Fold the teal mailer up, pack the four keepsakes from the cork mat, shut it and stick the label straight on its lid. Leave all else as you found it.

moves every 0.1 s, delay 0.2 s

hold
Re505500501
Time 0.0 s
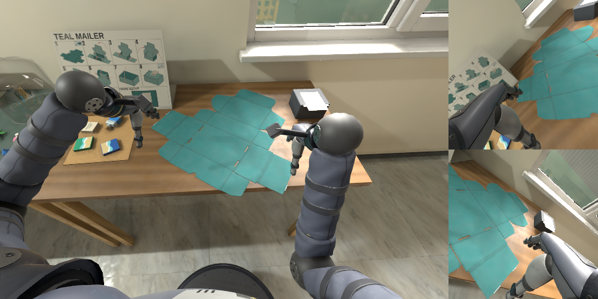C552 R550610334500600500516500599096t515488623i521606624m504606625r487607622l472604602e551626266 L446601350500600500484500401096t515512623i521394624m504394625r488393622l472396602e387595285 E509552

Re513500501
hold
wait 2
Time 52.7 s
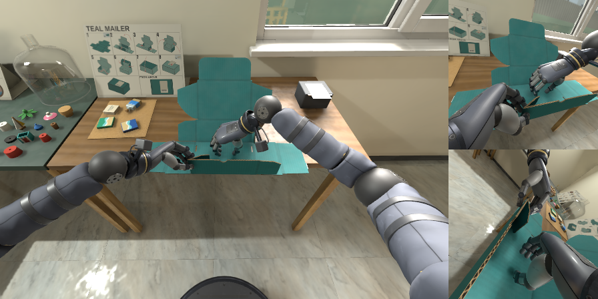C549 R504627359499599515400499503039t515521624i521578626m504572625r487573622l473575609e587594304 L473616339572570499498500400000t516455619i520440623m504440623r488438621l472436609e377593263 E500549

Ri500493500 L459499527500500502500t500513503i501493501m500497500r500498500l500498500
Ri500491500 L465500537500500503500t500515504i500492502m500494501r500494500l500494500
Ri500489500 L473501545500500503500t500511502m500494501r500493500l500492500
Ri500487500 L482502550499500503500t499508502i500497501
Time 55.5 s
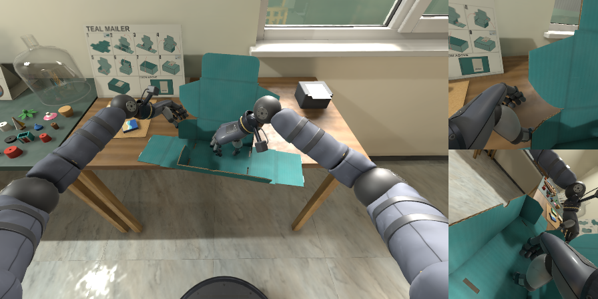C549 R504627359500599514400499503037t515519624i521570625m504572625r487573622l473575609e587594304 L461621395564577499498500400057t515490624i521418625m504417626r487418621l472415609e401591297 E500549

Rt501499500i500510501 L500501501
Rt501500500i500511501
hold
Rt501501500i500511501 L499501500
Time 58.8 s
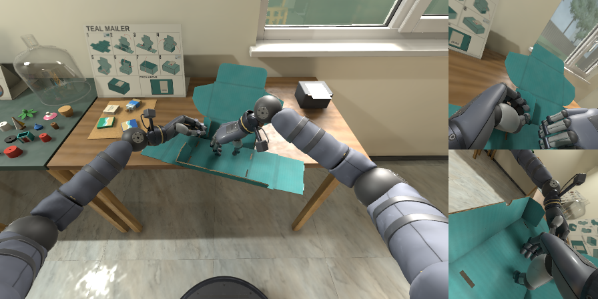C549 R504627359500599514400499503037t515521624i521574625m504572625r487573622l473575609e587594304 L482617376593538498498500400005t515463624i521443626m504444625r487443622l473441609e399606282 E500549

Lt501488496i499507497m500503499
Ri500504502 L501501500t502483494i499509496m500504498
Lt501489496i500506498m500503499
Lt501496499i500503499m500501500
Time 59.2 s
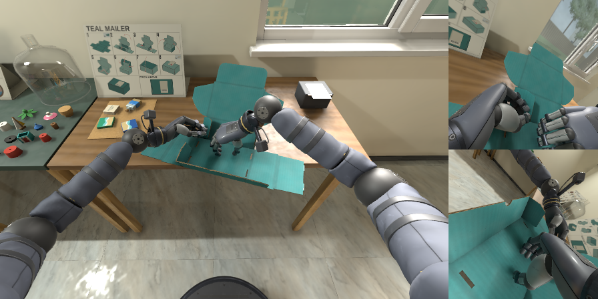C549 R504627359500599515400499503037t515521624i521574625m504572625r487573622l473575609e587594304 L483617375593538498498500400000t516457622i520447624m504445624r487444621l473442609e399606282 E500549

Lt500504501i500500501m500498501
Rt501500500i501505500 Lt500507503i500498501m500497502
hold
Lm500499501
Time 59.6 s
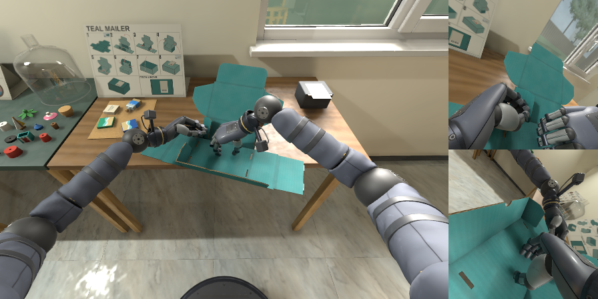C549 R504627359499599515400499503037t514521624i521572626m504572625r487573622l473575609e587594304 L483617375593538498498500400000t515459623i521445625m504445625r487444621l473442609e399606282 E500549

L501501502t500501500
Lm500498501
hold
Ri501504500
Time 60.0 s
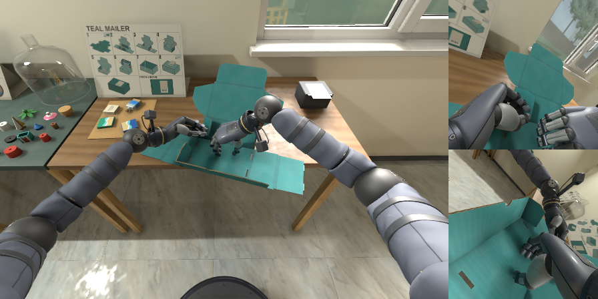C549 R504627359499599515400499503037t515521624i521573626m504572625r487573622l473575609e587594304 L483617375593538498498500400002t515462624i521444626m504445625r487444621l473442609e399606282 E500549

Lt500502500i500499500m499496501r500498500l500498500
L492500501t500510500i500491500m499490500r500491500l500493500
Ri500503501 L482498502t500518500i500485499m499476499r500486500l500487500
L476498503500500502500t500518500i500484500m500475499r500482500l500483500
Ri500502501 L476498504501502504500i500486500m501485500l500487500
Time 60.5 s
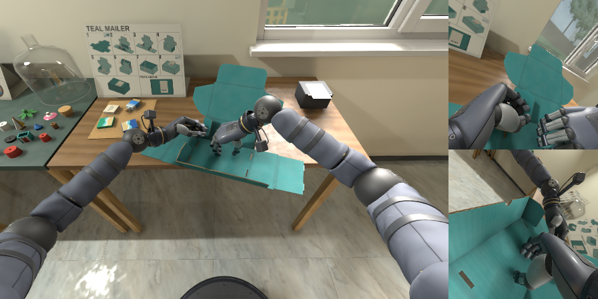C549 R504627359500599515400499503037t515522624i521574625m504572625r487573622l473575609e587594304 L481617375593538499498500400013t515467624i521439626m504439625r487439621l473437609e398606281 E500549

L478497505502505509500m501498500l500492500e490485505
L480497506503507516500i500497500m500504501
L482496507505509522500
L484497506505511525500
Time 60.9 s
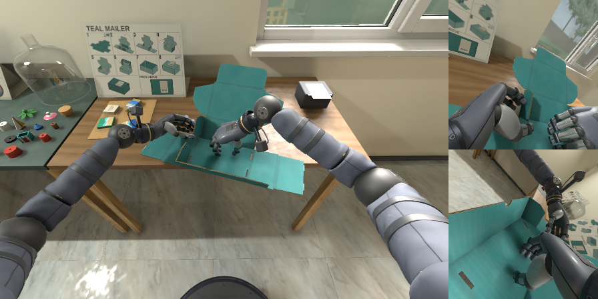C549 R504627359499599514400499503037t515521624i521573625m504572625r487573622l473575609e587594304 L470616377588547495494502400045t515482624i521423625m504421625r487424621l472422610e394600283 E500549

Rt500501500i501502501 L485498507505512526500
L486499507506512526500
L487500508506511526500
L489502508506511526500
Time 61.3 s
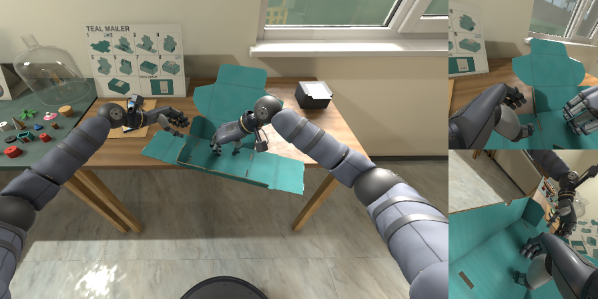C549 R504627359499599515400499503036t515521624i521573625m504572625r487573622l473575609e587594304 L462616379560579487473504404044t515483624i521424625m504423626r487423621l472421610e393590290 E500549

L491504509506512526500
Ri500502501 L492506509506512526500
L492506509505511525500
L494506508505510523500
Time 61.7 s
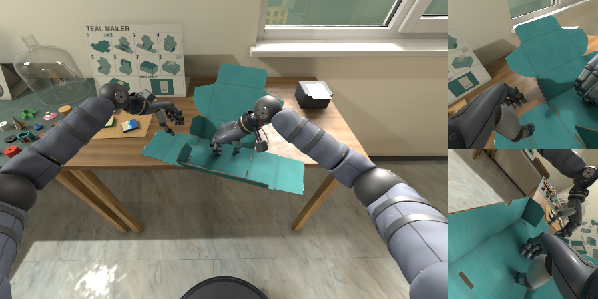C549 R504627359499599515400499503036t515522624i521572625m504572625r487573622l473575609e587594304 L457618382527595488458500409044t515483624i521424625m504423626r487423621l472421610e396583298 E500549

L495505506504507517500
L498503504502504509500
L499502502501502504500
hold
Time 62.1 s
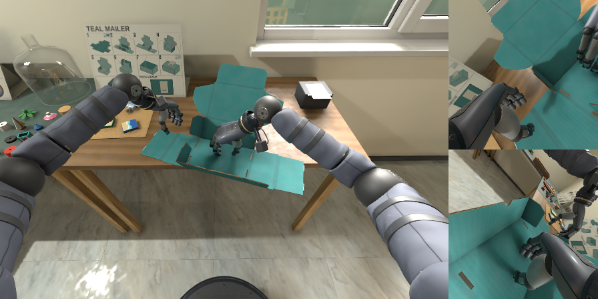C549 R504627359499599515400499503036t515522624i521572626m504572625r487573622l473575609e587594304 L453620385496600492448492415044t515483624i521424625m504423626r487423621l472421610e399580302 E500549

hold
R501507500498500495500i501503500 L502509501
R501506500497500492500 L503516500
R500506500498500492500 L503519499
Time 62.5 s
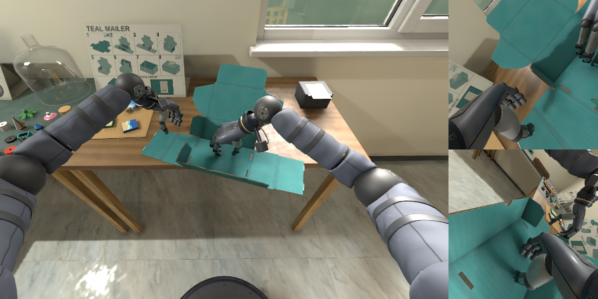C549 R504627359499599514400499503036t515522624i521572626m504572625r487573622l473575609e586593305 L453620385495600493447492415044t515483624i521424625m504423626r487423621l472421610e400580302 E500549

R500505500498500492500 L503515498t500504500i500496500m500496500r500496500l500496500e499503498
R501505500498500493500 L502510495t500508500i500492500m500492500r500492500l500492500
L500505492
Ri500501501 L498504490499498500500i500494500m500494500
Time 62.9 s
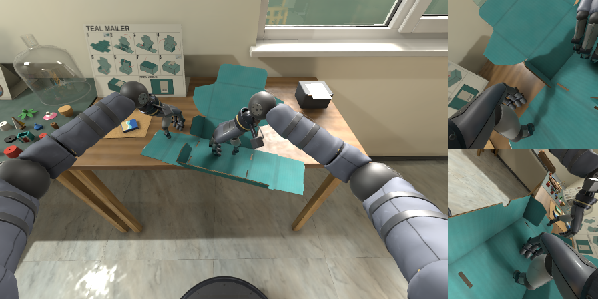C549 R503626359509599512400509502036t515522624i521573625m504572625r487573622l473575609e583590308 L454627384495600493447492415048t515485624i521422625m504422625r487421621l472419610e400582301 E500549

R502507499499500498500 L497504490499497500500i501496500m501497500
L496504489499496500500
R502507500 L494504489499495500500i501500500
L494504488498494501500
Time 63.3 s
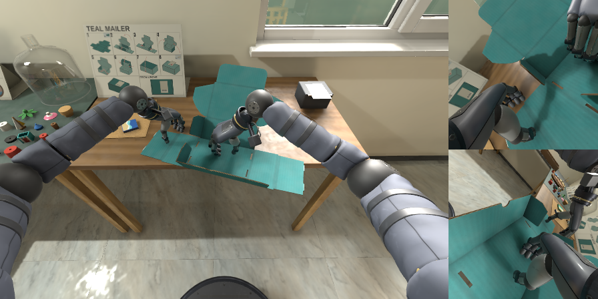C549 R503626359510599511401510502036t515522624i521573625m504572625r487573622l473575609e582590308 L453627380496600494451493413062t515491624i521413625m504414625r487416621l472413610e396582298 E500549

Ri501501501 L494504488498493501500i500505500m500501500
L494505487498493501500i500507501m500502500
L494505487498493501500i500508501
L494505488498493500500i499509501m500503500
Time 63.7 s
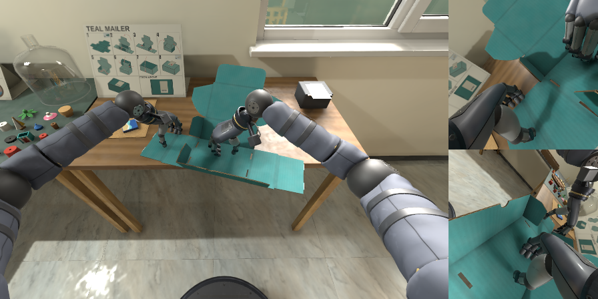C549 R503626359510599511401510502036t515522624i521572626m504572625r487573622l473575609e582590308 L451627375497600494459493409064t515491624i522410625m504413625r487416621l472413610e392583294 E500549

Ri500502500 L495505488498493500500i499510500
L495505489498493501500i499511500m499503500
L496505490498494501500i499511500
R502507501500501499500 L496505492498496501500i499511500
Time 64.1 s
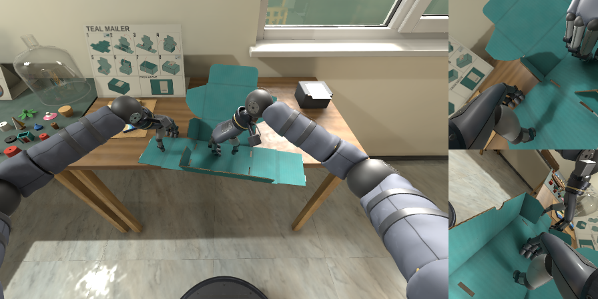C549 R503626359510599511401510502035t515522624i522571625m504572625r487573622l473575609e582590308 L450627371498600494467493406062t515491624i521412625m504415625r487416621l472413610e389583291 E500549

R502507501500501500500t500496500i500507501m500504500r500504500l500504500 L496504494498497501500i499511500
R501507501501500501500t500493500i500512501m500507500r500507500l500507500 L497500497498498501500m500499500
R500508501501500503500t500493500i500514501 L497495500
R499508500501499504500i499515500 L497488504498499497500
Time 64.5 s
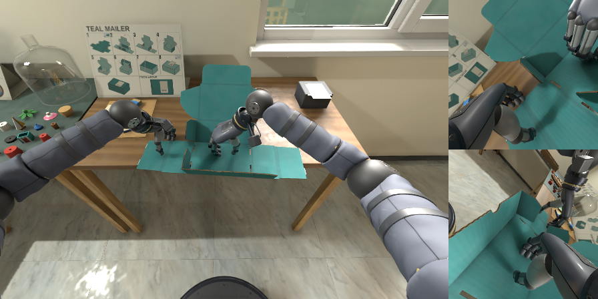C549 R503626359508599512400508502040t515519624i521572625m504576625r487576622l473579610e583591307 L449626368498600493473493404059t515491624i520418626m504417625r487416621l472413610e388583290 E500549

R498508499501499504500i499515500 L497484507498499493500t500503500i501500500m500496500r500496500l500497499
R497508500501500503500i500516501 L497486512498498487500t500511500i501485500m500488500r500488500l500492498
R498508500501500502500i500514501 L496491516497497480500i501483500r500489500
Ri501513501 L496495518496497475500i500487500
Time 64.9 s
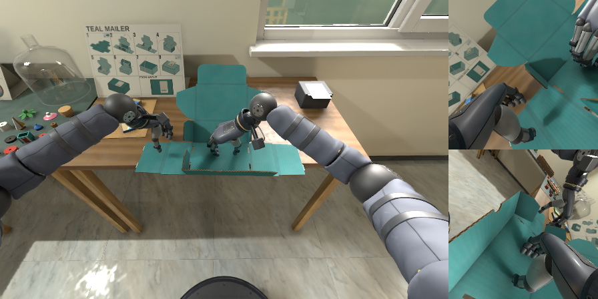C549 R502627359501599514400501501049t515515624i520577624m504579625r487580622l473582609e584593305 L448621370505599491474492404060t515492624i521421626m503414625r487413621l472412609e387582290 E500549

L497498519496496472500l500497499
R499508500499500499500 L498499519496496471500i500498500
L499501518496496472500l500498499
Ri502507500 L502502517496496472500
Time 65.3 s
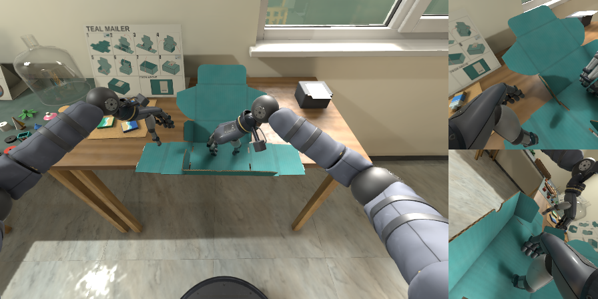C549 R502627359499599515400499501052t515514624i520582625m504579625r487580622l473582609e585594305 L449618377542590486477496403082t515502624i521405626m503404625r487404621l472404607e388586289 E500549

Rt500502500i501505500 L506504515496496472500
Rt500508499i501498500m500498499 L509505514496496472500e519520503
Rt501514498i500494500m500497499 L511506512496496472500e522521504
Rt501517498i500492500m501496500 L511506511496496473500e524521504
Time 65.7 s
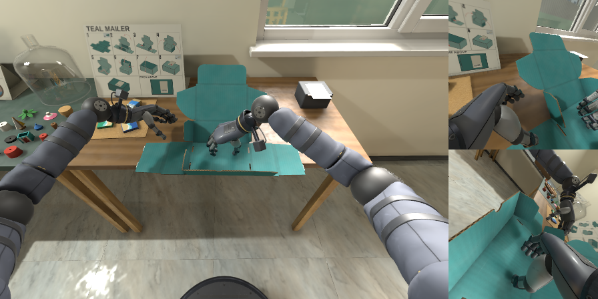C549 R502627359499599515400499501053t515513624i521584625m504579625r487580622l473582609e585594305 L452618384576563485481499402082t515502624i521405626m503404625r487404621l473406607e396595290 E500549

Rt501510499i500492500m500498500 L511506509496497476500
Rt499489501i501498500m500503500 L508504507497498484500
Rt499486502i501498500m500504500 L504503504499499492500
L501501502500499497500
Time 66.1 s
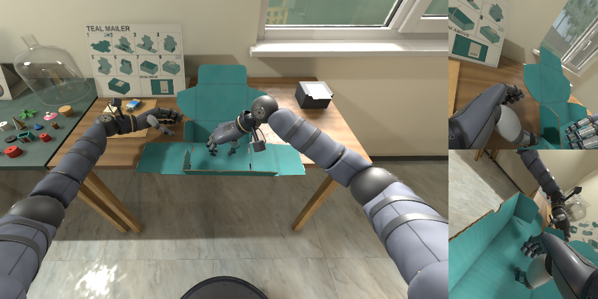C549 R502627359498599514400498501035t516528623i520581625m504576625r487580622l473582609e585594305 L457619388594530486486500401082t515502624i521405626m503404625r487404621l473406607e406602292 E500549

Rt500489501
Rt500489501i501497501
Rt500489501
Rt501491501 L503501500500501501500t500496500i500503500m501504500r500504500l500501500
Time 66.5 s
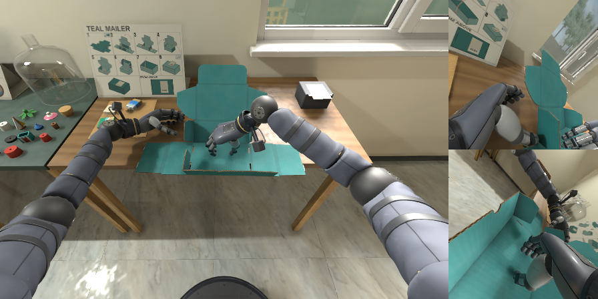C549 R502627359499599515400499501046t515519624i520581625m504579625r487580622l473582609e585594305 L458619388596526487487500401082t515502624i521405626m503404625r487404621l473406607e407603292 E500549

L512501500500506501500t500495501i500501500m501502500
Ri502496500 L521501500500510500500t500490501i500503500m500502500r500503500
Rt501498500 L524501499500511500500t500495501i500501500r500499500l499496499
Rt501499500 L522501499500510501500t500502500i500499500m500498500r500497500l499494498
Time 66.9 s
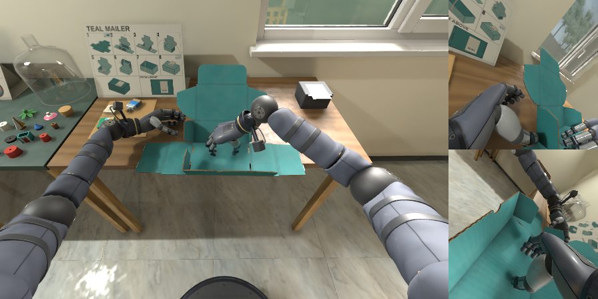C549 R502627359499599515400499501054t514511625i521580626m504579625r487580622l473582609e585594305 L461619388595526482481500402077t515498625i521407626m504407625r487407621l473410609e410601295 E500549

Rt501500500i501495500 L517501499500507501500t500508499i500497500m500497500r500496500l499494498
L513501498500505501500t500501499i500503500m500504500r500504500l500501500
Rt501501499 L509501498500504501500t500498500i500502500m500503500
Ri501494499 L507500498500504500500t501485500i500507500m500505500l500503501
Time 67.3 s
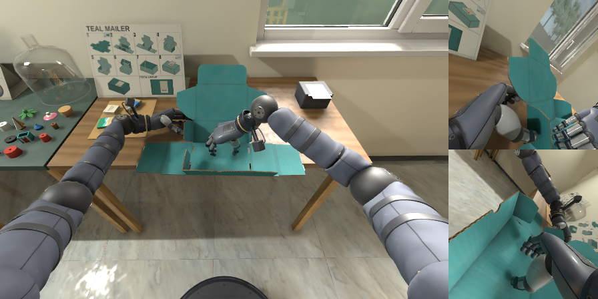C549 R501627359499599515400499501054t515511625i521581626m504579625r487580622l473582609e585594305 L469619386591527470469500405079t515499625i521406626m504405625r487404621l472405607e416599300 E500549

Rt501502499 L505500497500503500500t501472498i499514500m500508500
Rt500502500 L503500497500503501500t502467495i499518499m500510499
Rt500503501 L503500496t501480496i500512499
Ri501493500 L503500497500502500500t501486496i500513498m500514499r500512500l500508502
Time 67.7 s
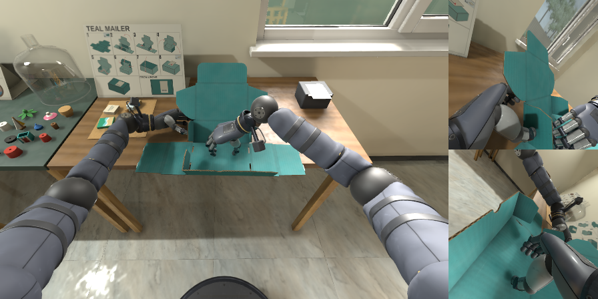C549 R502627359499599515400498501054t515511624i521581625m504579625r487580622l473582609e585594305 L472619385589528464463500407041t516474623i520421626m504415625r487410621l473408608e417598301 E500549

Rt500504501 L503501496500501501500t500499500i500507499m500510500r500518500l500518501
Ri500494500 L503500496500501501500t499505502i500504500m500508500r500518500l500519501
Rt501504500 L502501496500501501500t499508502i501500500
L502501496t499506502i501500501m500503501r500507500l500507500
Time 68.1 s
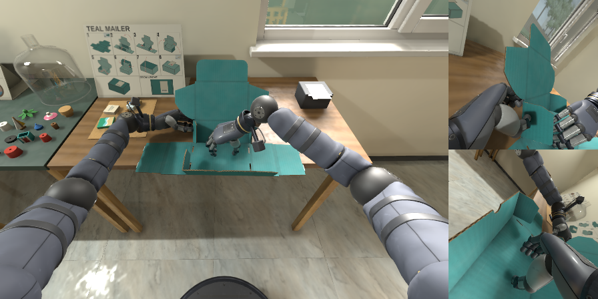C549 R502627359499599515400499501052t515512625i522579625m504579625r487580622l473582609e585594305 L472619383588529463461500408022t516466621i520430624m504427624r487424622l473421610e416599300 E500549

Rt501505500 L503500497501500501500t500504501i500500501
L503500497r500503500
Rt501505499 L502500496500500501500t500502501i500501500r500502500l500502500
Rt501506499 L502500496500500502500
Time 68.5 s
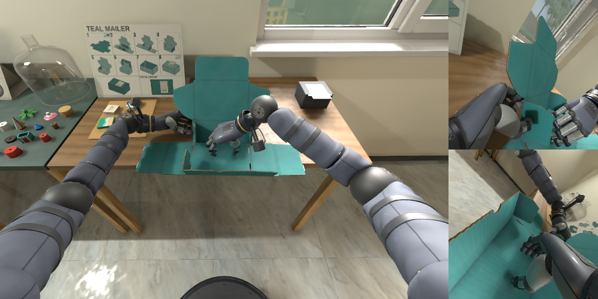C549 R502627359499599515400499501052t515512625i521579625m504579625r487580622l473582609e585594305 L473619381588530463461500408028t515473623i521429626m504430625r487433622l472431610e414600299 E500549

Ri500494500 L503500496501499502500t500499500i500501500r500499500l500500499
L503499495501497502500t500499499i500499500m500499500r500498500l500498500
L504498495501496502500t500500499
Rt501501500 L504498495500496502500t500502501i500501500m500504500r500502500l500501500e487502490
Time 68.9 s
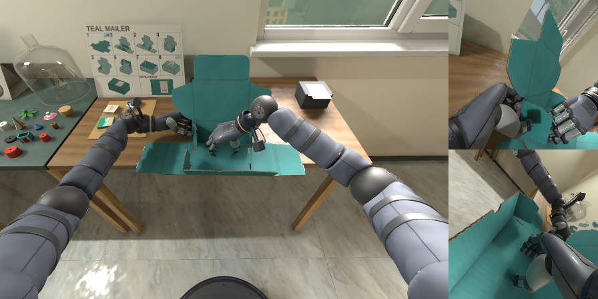C549 R501627359499599514400499501048t515516624i521579625m504579625r487580622l473582609e585594305 L474619379587533464462500408029t515474624i521429626m504430625r487434622l472432609e411602295 E500549

L505499495500495502500t501496500i500505499m500502499r500503500l500503500
Ri500495500 L504499495501494502500t501494500i500506499
Rt500500501 L505500495501492501500t501493499m500501500r500502500l500502500
L505500496500491501500t501494499i500504499m500501500
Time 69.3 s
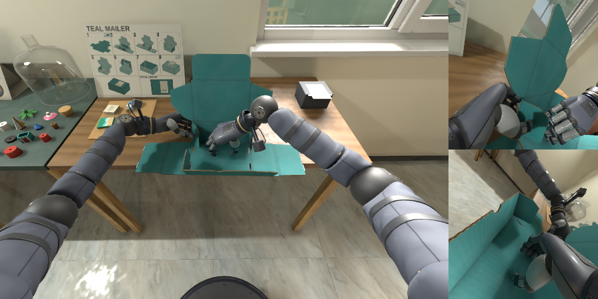C549 R501627359499599514400498501048t515517624i521579625m504579625r487580622l473582609e585594305 L476618377589536472470500405026t515473624i521430625m504432624r487435622l472433609e406603290 E500549

Rt500499500 L505500497500491501500t501494499i500505499m500502500l500501500
L506500497500491501500t501494499i500506499m500502500r500502500l500502500
R503508500t501498500i500496500 L506500497500492500500t501494499
L505500498500493500500t501493498i500506499m500502499r500502500
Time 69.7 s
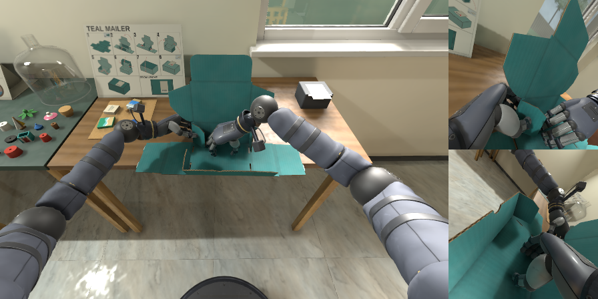C549 R502627359499599514400499501048t515516624i521578625m504579625r487580622l473582609e585594305 L477618376591538483481500402020t515468623i521433625m504434625r487436622l472434609e401605285 E500549

L504501498500494500500t501493498i500506499m500503499r500502500l500502500
Rt501498500i500497500 L505501498500494500500t502493498i500507499m500503499
Rt501497500 L504501499500494500500t502493498i500507499m500503500
L504500500500495500500t501493498i500507498r500501500l501501500
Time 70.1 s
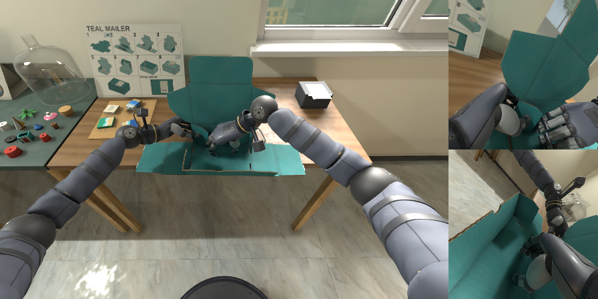C549 R501627359499599514400499501048t515516624i521578625m504579625r487580622l473582609e585594305 L479617374592538494493500400010t515462622i521437624m504437624r487439622l472437609e398605282 E500549

Ri500498500 L503500500500497500500t501493498i500507498m500503500r500502500l501502500
Rt500497501 Lt501493498i500507498
Lt501492497i500508498m500503499r500502500l500502500
Ri501499500 Lt501491497i499509497m500503499r500502500l500502500
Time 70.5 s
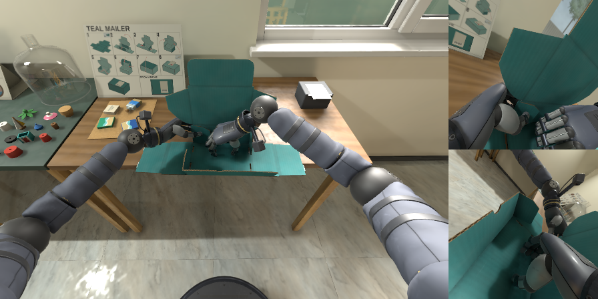C549 R501627359499599514400499501049t515515624i521578625m504579625r487580622l473582609e585594305 L480617374593538498498500400004t515459621i521440624m504440624r487440622l473439609e397605281 E500549

Lt501493497i499507498l500501500
Ri501500500 Lt500497499i500502499m500501500r500500499l500499500
Lt500501500i501499500m500498500r500498500l500498500
Rt500496500 L501502500501502500500t500502500i501497500m500497500r500497500l500496500
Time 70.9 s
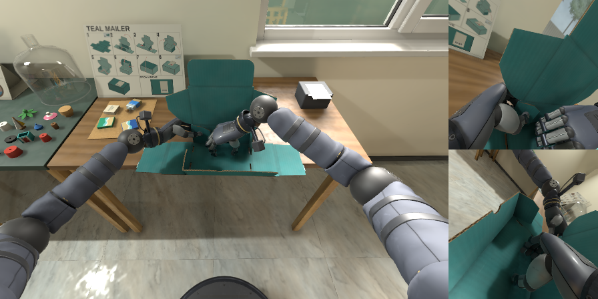C549 R501627359499599514400499501049t515515625i521578625m504579625r487580622l473582609e585594305 L480617374593538498498500400003t515459621i520440624m504441624r487442622l473440609e397605281 E500549

L502502500503503500500t500504500i500496500m500496500r500496500l500496500
Ri501500500 L502503499505505501500t500504500i500496500m500495500r500495500l500495500
L503503499507508501500t500518502i500487500m500487501r500484500l500488500
Rt500495500i501501501 L502504499508509501500t500530502i500478500m500485501r500479500l499482501
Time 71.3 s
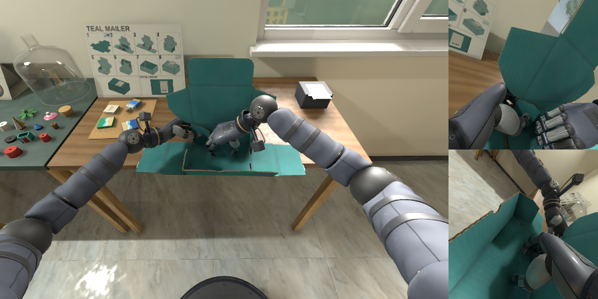C549 R501627359499599515400499501049t515515624i521578625m504579625r487580622l473582609e585594305 L480618374592539495492506401015t515464622i521433625m504435624r487436621l473434609e398607281 E500549

L502504499508508501500t501533501i499477499m500484501l500483500
L502504499508508501500t501526499i500490500l500489499
Rt500499500 L502504499508509501500t500505500i500501500
Rt500501500i500501500 L502504500508509502500t499494501i500505501
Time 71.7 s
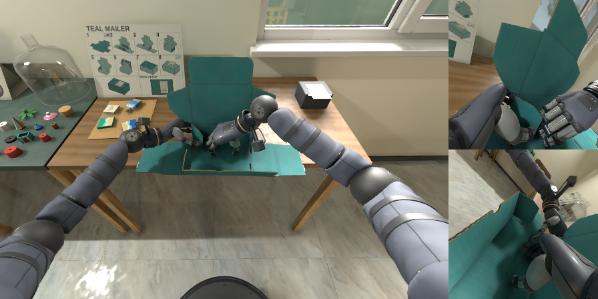C549 R502627359499599515400499501053t515511624i521579626m504579625r487580622l473582609e585594305 L481619373591540489481517403067t516497623i521411624m504418625r487417621l472416610e403610281 E500549

L502504500508508502500t499490501
Rt500502500 L502504500508508502500t500492500
L501505500508509502500t500494500i500501500
Rt500503500 L501505500508509502500
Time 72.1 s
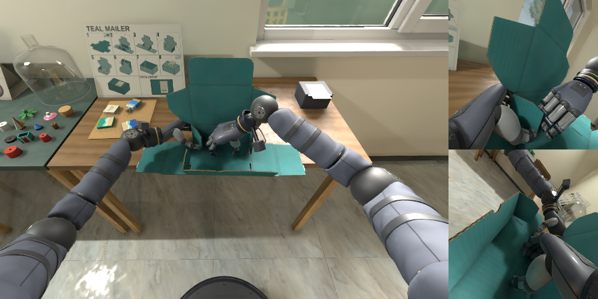C549 R502627359499599514400499501053t515512624i521579625m504579625r487580622l473582609e585594305 L481621372588545481466529410058t515490624i521416625m504417625r487417621l472414609e408611284 E500549

L501504500508508501500
Rt500503500 L501505500507507501500
Rt500504500 L501506500506506501500
L501506500504504501500t499500500
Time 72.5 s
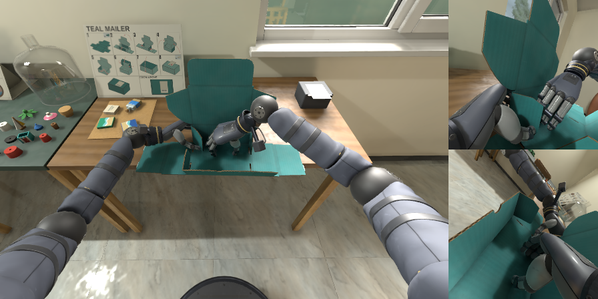C549 R502627359499599514400499501052t515512624i521579625m504579625r487580622l473582609e585594305 L481623371585548477457537418056t515488624i521417625m504417625r487417621l472414609e412611287 E500549

Rt500505500 L501506499502503501500
L501507498t499501500
L501508498
Ri501500501 L501508498t498503501
